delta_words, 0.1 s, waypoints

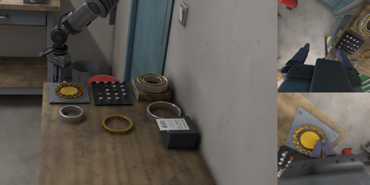R -271 812 1555, 0 100 0, -82 -1 57, 15. L -88 603 1821, 0 100 0, 43 0 -90, 94. Base. Camera 1726, 5 48 88, 99 -10 0

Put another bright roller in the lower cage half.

R down 4 close 2 B501499500
